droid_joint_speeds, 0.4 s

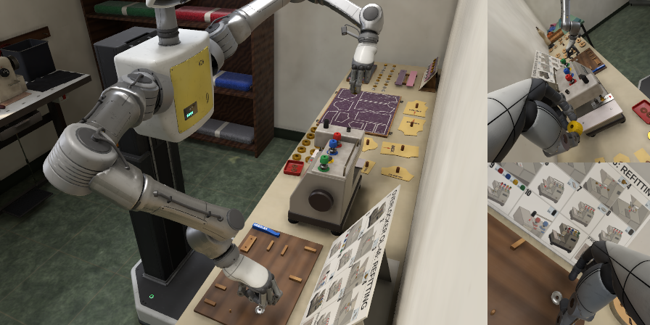R joints 76 85 -111 115 -156 32 -88, 525 -408 49, 6 0 -100, 100 1 6, 20, tips 15 25 122, 17 76 123, 7 47 80, -11 43 72. L joints 110 84 -124 93 -26 58 95, 567 320 328, 0 0 -100, -12 99 0, 13, tips 16 -35 134, 26 -67 135, 7 -61 135, -11 -47 60. Torso joints 710. Base. Camera 804 -996 894, -38 74 -55, 90 44 -4

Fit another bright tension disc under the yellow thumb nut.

[-0.30, -0.09, 0.21, -0.08, -0.17, 0.02, 0.07, 0.81, 0.000, 0.000, 0.000, 0.000, 0.000, 0.000, 0.000, 0.000, 0.000, 0.000, 0.000, 0.000, -0.01, 0.00, 0.00, 0.00, 0.00, -0.01, 0.00, 1.00, 0.000, 0.000, 0.000, 0.000, 0.000, 0.000, 0.000, 0.000, 0.000, 0.000, 0.000, 0.000, 0.003, 0.000, 0.000, 0.000]
